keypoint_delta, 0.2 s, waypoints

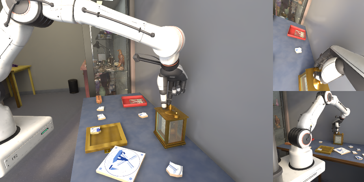R 128 241 594, -1 100 0, 40 0 92, 16, tips 21 46 177, 34 82 179, 9 85 178, -14 57 94, -30 56 84. Base. Camera 398, 0 30 96, 100 1 0

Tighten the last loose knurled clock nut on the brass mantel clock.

R499500500498501523503501478t501512497i499497498m499493498r500500492l502502494 B499500500
